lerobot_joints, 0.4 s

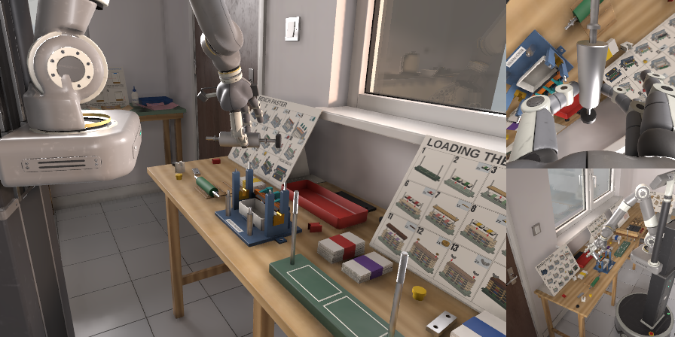R joints -18 15 18 134 -11 13 -28, 442 283 217, 27 25 -93, 35 88 33, 35, tips 0 -31 175, 30 95 177, 0 27 177, -30 95 176. Torso joints 756. Base. Camera 236 -723 463, 21 92 -32, 98 -22 2
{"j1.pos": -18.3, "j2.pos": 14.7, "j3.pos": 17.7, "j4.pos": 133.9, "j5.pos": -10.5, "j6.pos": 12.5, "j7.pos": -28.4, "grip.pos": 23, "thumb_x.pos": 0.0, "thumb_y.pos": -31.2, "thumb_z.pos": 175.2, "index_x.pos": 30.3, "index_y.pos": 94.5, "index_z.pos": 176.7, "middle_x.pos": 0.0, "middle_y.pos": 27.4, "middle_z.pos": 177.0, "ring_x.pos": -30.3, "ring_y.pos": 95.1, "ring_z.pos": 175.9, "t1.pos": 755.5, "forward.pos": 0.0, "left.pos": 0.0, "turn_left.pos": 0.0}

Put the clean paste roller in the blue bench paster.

{"j1.pos": -33.4, "j2.pos": 11.4, "j3.pos": -0.7, "j4.pos": 137.8, "j5.pos": -16.8, "j6.pos": 11.6, "j7.pos": -7.1, "grip.pos": 14, "thumb_x.pos": 0.0, "thumb_y.pos": -8.0, "thumb_z.pos": 167.2, "index_x.pos": 30.3, "index_y.pos": 94.4, "index_z.pos": 176.7, "middle_x.pos": 0.0, "middle_y.pos": -5.6, "middle_z.pos": 163.7, "ring_x.pos": -30.3, "ring_y.pos": 94.8, "ring_z.pos": 176.1, "t1.pos": 755.6, "forward.pos": 0.0, "left.pos": 0.1, "turn_left.pos": 0.0}
